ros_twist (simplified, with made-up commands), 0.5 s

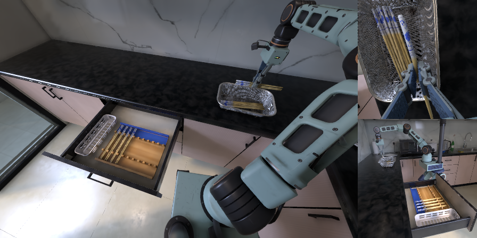R 564 -180 948, -6 1 -100, 100 -2 -6, 6. Base. Camera -8 145 1348, 58 8 -81, 14 -99 0

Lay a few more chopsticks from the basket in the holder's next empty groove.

twist: {linear: {x: 0.025, y: -0.036, z: 0.006}, angular: {x: 0.00, y: -0.06, z: 0.00}}
gripper: {position: 0.001}
cmd_vel: {linear: {x: 0.000, y: 0.000}, angular: {z: 0.000}}
